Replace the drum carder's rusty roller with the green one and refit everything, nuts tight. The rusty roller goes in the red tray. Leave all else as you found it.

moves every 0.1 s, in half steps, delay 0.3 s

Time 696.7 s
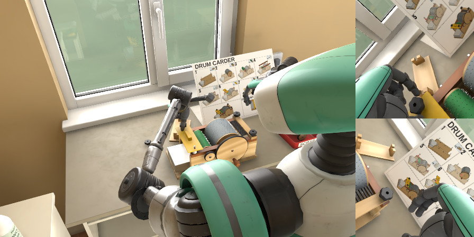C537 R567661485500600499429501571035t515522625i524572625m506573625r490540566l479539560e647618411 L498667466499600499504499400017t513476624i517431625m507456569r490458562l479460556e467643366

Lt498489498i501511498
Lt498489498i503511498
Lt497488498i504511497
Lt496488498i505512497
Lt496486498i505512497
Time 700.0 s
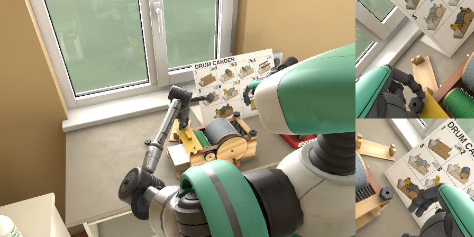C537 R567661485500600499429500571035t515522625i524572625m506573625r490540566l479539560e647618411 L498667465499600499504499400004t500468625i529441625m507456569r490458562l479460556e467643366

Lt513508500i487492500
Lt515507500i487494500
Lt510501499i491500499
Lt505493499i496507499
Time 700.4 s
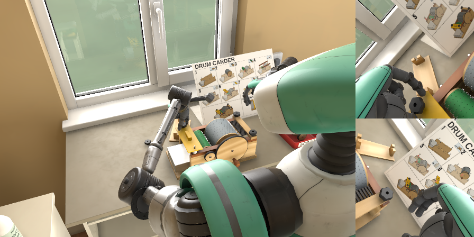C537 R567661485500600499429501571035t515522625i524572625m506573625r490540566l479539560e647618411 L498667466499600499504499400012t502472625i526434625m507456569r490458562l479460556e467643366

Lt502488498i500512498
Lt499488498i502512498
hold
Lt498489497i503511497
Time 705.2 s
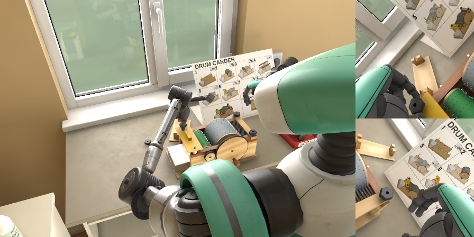C537 R567661485500600499429501571035t515522625i524572625m506573625r490540566l479539560e647618411 L498667466499600499504499400011t510472625i519436625m507456569r490458562l479460556e467643366

Lt501485498i500512497
Lt497496500i502502500
Lt496499500i504499500
Lt496501500i504497500
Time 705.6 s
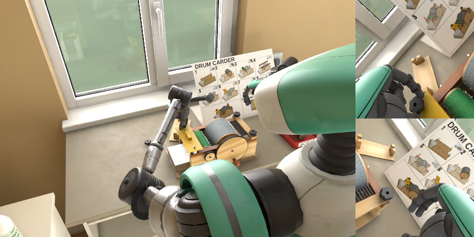C537 R567661485500600499429500571035t515522625i524572625m506573625r490540566l479539560e647618411 L498667465499600499504499400004t501468625i527441625m507456569r490458562l479460556e467643366

Lt499503499i501496499
Lt506506500i495493500
Lt513508500i488492500
Lt515507500i486493500
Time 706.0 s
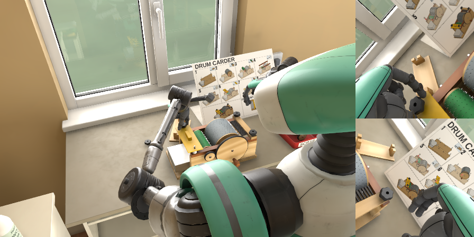C537 R567661485500600499429501571035t515522625i524572625m506573625r490540566l479539560e647618411 L498667466499600499504499400005t497468625i531439625m507456569r490458562l479460556e467643366

Lt511502499i490499499
Lt506495499i496506499
Lt502489498i499511498
Lt502487498i501512498
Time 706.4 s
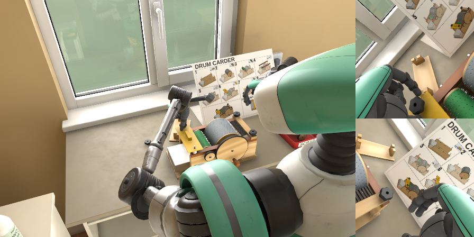C537 R567661485500600499429501571035t515522625i524572625m506573625r490540566l479539560e647618411 L498667466499600499504499400017t511476625i518431625m507456569r490458562l479460556e467643366

Lt499489498
Lt498489498i503511498
Lt497488497i504511497
Lt496487497i504511497
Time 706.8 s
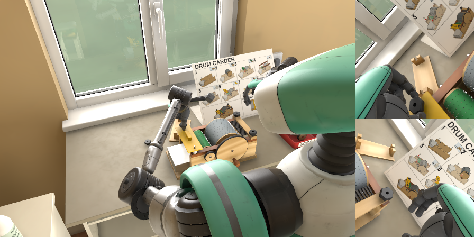C537 R567661485500600499429501571035t515522625i524572625m506573625r490540566l479539560e647618411 L498667466499600499504499400012t514473624i516435625m507456569r490458562l479460556e467643366

Lt496486498i504512497
Lt497485498i504512497
Lt498485498i503513497
Lt499485498i501512497
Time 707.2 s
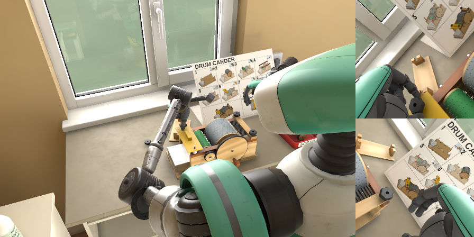C537 R567661485500600499429501571035t515522625i524572625m506573625r490540566l479539560e647618411 L498667466499600499504499400011t508472624i521437625m507456569r490458562l479460556e467643366

Lt501485498i499511497
Lt496497499i503500500
Lt495500499i505497500
Lt497502500i503496500
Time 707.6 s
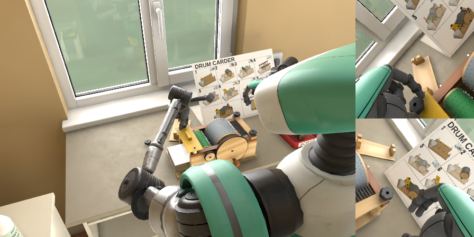C537 R567661485500600499429500571035t515522625i524572625m506573625r490540566l479539560e647618411 L498667465499600499504499400004t501468625i528442625m507456569r490458562l479460556e467643366

Lt503505500i498494500
Lt510508500i490492500
Lt515508500i486493500
Lt513504500i488497500
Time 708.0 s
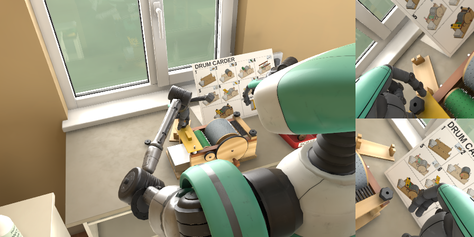C537 R567661485500600499429501571035t515522625i524572625m506573625r490540566l479539560e647618411 L498667466499600499504499400008t498469624i531437625m507456569r490458562l479460556e467643366

Lt508498499i494503499
Lt503491499i498509499
Lt501487498i500512498
Lt498488498i501511498
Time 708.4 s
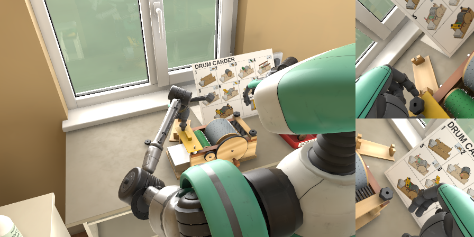C537 R567661485500600499429501571035t515522625i524572625m506573625r490540566l479539560e647618411 L498667466499600499504499400016t514475624i516432625m507456569r490458562l479460556e467643366

Li502511497
Lt498489497i504511497
Lt497488497i504511497
Lt496487497i505512497
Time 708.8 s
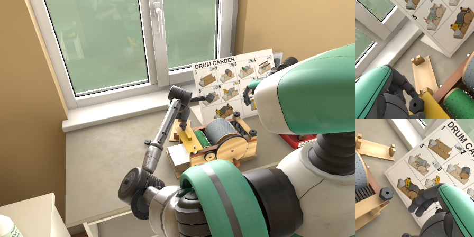C537 R567661485500600499429501571035t515522625i524572625m506573625r490540566l479539560e647618411 L498667466499600499504499400012t512473624i516435625m507456569r490458562l479460556e467643366

Lt496486498i504512497
L500500500t498485498i504513497
Lt499484498i502512497
Li500512497
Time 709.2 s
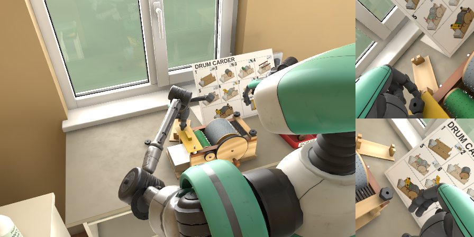C537 R567661485500600499429501571035t515522625i524572625m506573625r490540566l479539560e647618411 L498667465499600499504499400010t507472624i522437625m507456569r490458562l479460556e467643366

Lt497496500i503501500
Lt495499500i504498500
Lt496501500i504497500
Lt500503499i500495500
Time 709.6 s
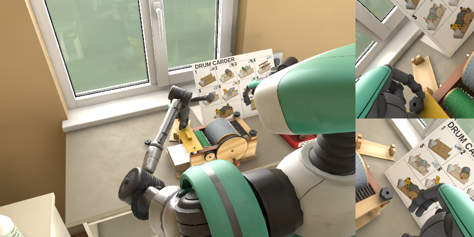C537 R567661485500600499429500571035t515522625i524572625m506573625r490540566l479539560e647618411 L498667465499600499504499400004t500468624i528442625m507456569r490458562l479460556e467643366

Lt507507500i493492500
Lt513508500i487492500
Lt514507500i486494500
Lt510501500i491500500
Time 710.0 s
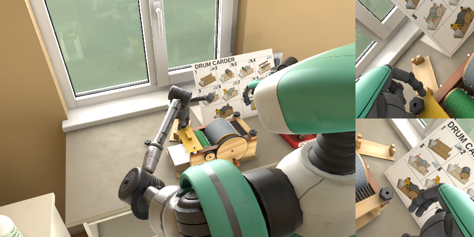C537 R567661485500600499429501571035t515522625i524572625m506573625r490540566l479539560e647618411 L498667466499600499504499400010t500470624i529436625m507456569r490458562l479460556e467643366

Lt505494499i497507499
Lt502488498i500512498
Lt499488498i501512498
hold
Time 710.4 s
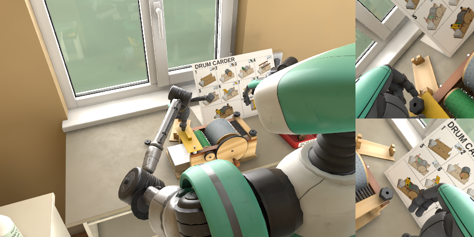C537 R567661485500600499429501571035t515522625i524572625m506573625r490540566l479539560e647618411 L498667466499600499504499400013t514474624i515434625m507456569r490458562l479460556e467643366

Li503510498
Lt498489497i503511497
Li504511497
Lt497488498
Lt498487498i503511497
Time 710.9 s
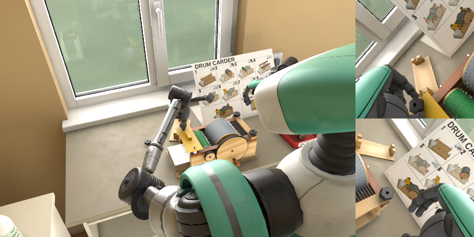C537 R567661485500600499429501571035t515522625i524572625m506573625r490540566l479539560e647618411 L498667466499600499504499400012t512472624i516435625m507456569r490458562l479460556e467643366

Lt498487498i502511497
Li502511497
Lt498498500i503501500
Lt498501500i503498500
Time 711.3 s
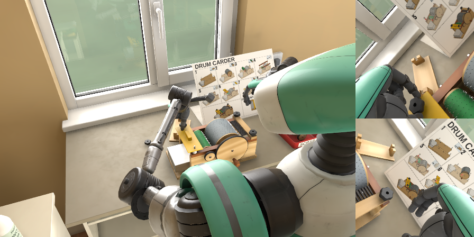C537 R567661485500600499429501571035t515522625i524572625m506573625r490540566l479539560e647618411 L498667465499600499504499400010t507471625i521437625m507456569r490458562l479460556e467643366

Lt497503500i503496500
Lt499503500i501496500
Lt503503500i497496500
Lt508503500i493497500
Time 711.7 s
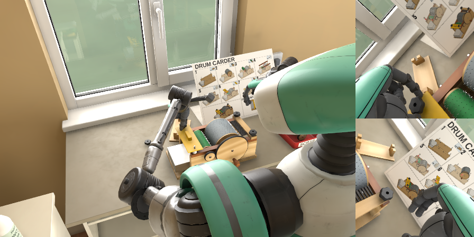C537 R567661485500600499429501571035t515522625i524572625m506573625r490540566l479539560e647618411 L498667465499600499504499400011t504472625i525436625m507456569r490458562l479460556e467643366

Lt510503500i491497500
Lt507500499i493500499
Lt504495499i496505499
Lt502490498i499510498
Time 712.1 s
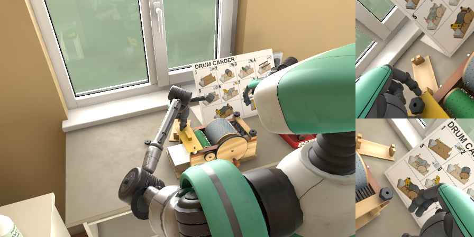C537 R567661485500600499429501571035t515522625i524572625m506573625r490540566l479539560e647618411 L498667466499600499504499400018t510476625i519431625m507456569r490458562l479460556e467643366

Lt502488498i501512498
Lt499489498i502511498
hold
hold
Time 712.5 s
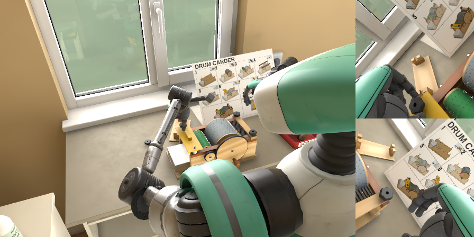C537 R567661485500600499429501571035t515522625i524572625m506573625r490540566l479539560e647618411 L498667466499600499504499400012t514473624i515435625m507456569r490458562l479460556e467643366

hold
Lt499489497i502510497
hold
hold
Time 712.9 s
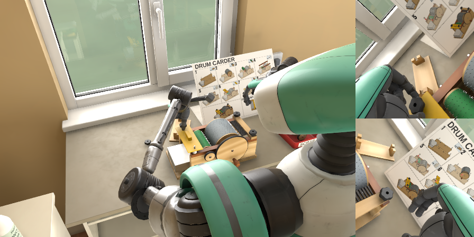C537 R567661485500600499429501571035t515522625i524572625m506573625r490540566l479539560e647618411 L498667466499600499504499400012t513473624i516435625m507456569r490458562l479460556e467643366

Lt499489497i502510497
hold
Lt501491498i501507498
Lt501498499i501501499
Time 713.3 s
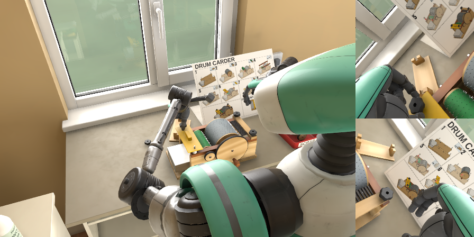C537 R567661485500600499429501571035t515522625i524572625m506573625r490540566l479539560e647618411 L498667466499600499504499400012t511472624i517436625m507456569r490458562l479460556e467643366

Lt500504500i501495500
hold
Lt500503500i499496500
Lt502502500i497498500
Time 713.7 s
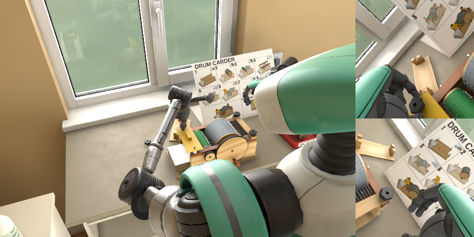C537 R567661485500600499429501571035t515522625i524572625m506573625r490540566l479539560e647618411 L498667465499600499504499400014t511474624i519434625m507456569r490458562l479460556e467643366

Lt503501500
Lt499500500i501500500
Lt501500500i500500501m500500502
Lt502500501i498500501m500501505r500502504l500501502
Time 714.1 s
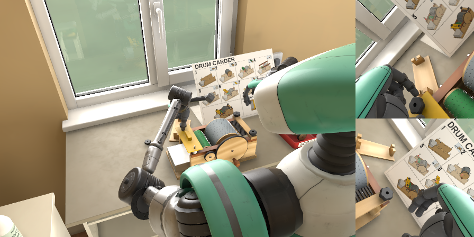C537 R567661485500600499429501571035t515522625i524572625m506573625r490540566l479539560e647618411 L498667466499600499504499400019t512477624i517430625m507456569r490458562l479460556e467643366

Ll500501503
Lt502496500i499503500l500501503
Lt501494500i500507500
Lt501494500
Lt501500500i500507500
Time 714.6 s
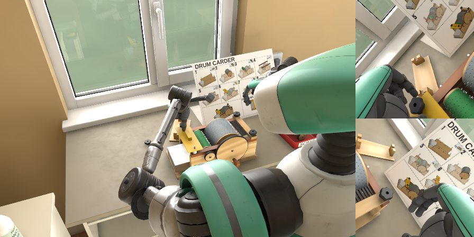C537 R567661485500600499429501571035t515522625i524572625m506573625r490540566l479539560e647618411 L498667466499600499504499400017t514476625i515430626m507457574r490460566l479461559e467643366

Lt501496499i501505499
Lt501491498i502509497m500500498r500500498l500500498
Lt501489497i502510496m500500497r500500497l501500497
Lt501488497i501510497m500500497r500500497
Lm500500497r500500497l501499497
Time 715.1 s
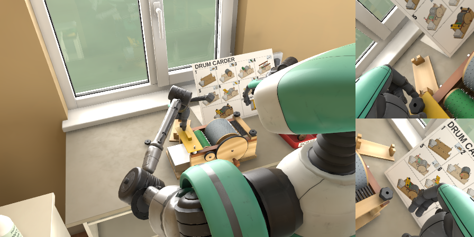C537 R567661485500600499429501571035t515522625i524572625m506573625r490540566l479539560e647618411 L498667466499600499504499400013t515474625i516435626m507457574r490460566l479461559e467643366

Lt500490498m500500497r500500497
Lm500500497r500500497l500500498
Lm500500497r500500497l500500498
hold
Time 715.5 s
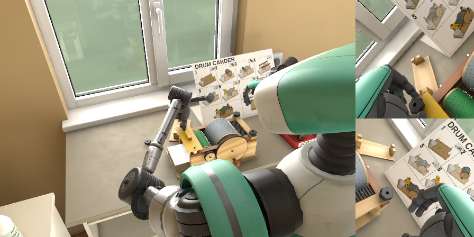C537 R567661485500600499429501571035t515522625i524572625m506573625r490540566l479539560e647618411 L498667466499600499504499400012t515473624i515435626m507456569r490460561l479460555e467643366

Lm500500497r500499497l500499498
hold
Lm500500497l500499498
Lm500499498r499499499
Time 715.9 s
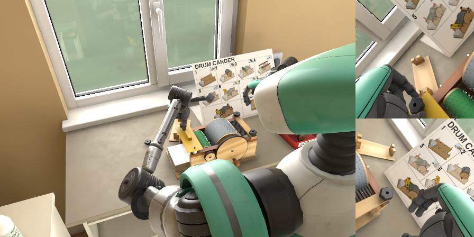C537 R567661485500600499429501571035t515522625i524572625m506573625r490540566l479539560e647618411 L498667466499600499504499400012t515473625i515435626m507456566r490460559l479460553e467643366

hold
hold
Lr500499499l500499500
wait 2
Lt501493498i501507498m500500501r500500501l500500501
Lt500502500i500497500m500500502r500501502l500501502
Lt500505500i500495500m500500503r500501503
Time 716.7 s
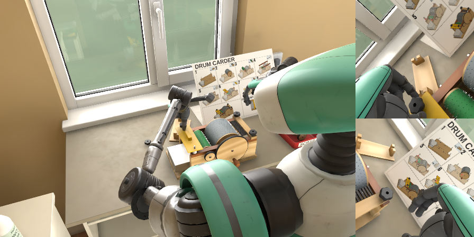C537 R567661485500600499429501571035t515522625i524572625m506573625r490540566l479539560e647618411 L498667466499600499504499400012t515473625i515435626m507455563r490458556l478458551e467643366

Ll501501502
Lt501503500i499498500m500500502r500500502
Lt502501500m500500502l501500501
Lr500500502l500500501
Lt501496500i500504500m500500502l500500501
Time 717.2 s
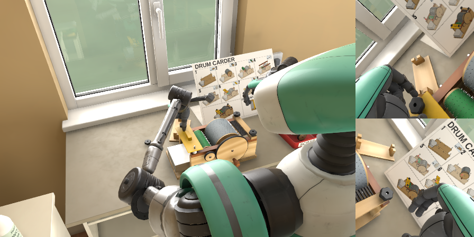C537 R567661485500600499429501571035t515522625i524572625m506573625r490540566l479539560e647618411 L498667466499600499504499400019t516478624i515430626m507456567r490459560l479459554e467643366

Lt500491499i501509499l500500501
Lt500487498i502513498
Lt497489498i502512498
Lm500500501
Lt496490498i503511497r500501501l501500501
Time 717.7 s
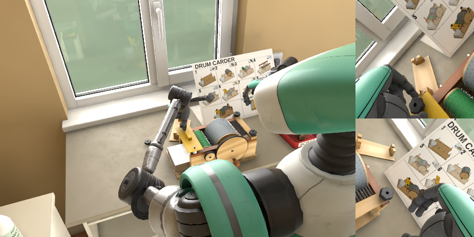C537 R567661485500600499429501571035t515522625i524572625m506573625r490540566l479539560e647618411 L498667466499600499504499400012t517473624i515435626m507456569r490459561l478459555e467643366

Lt496489498i504511497
Lt495488498i505511497r500500501
Lt495487498i505512497
Lt495486498i504513497
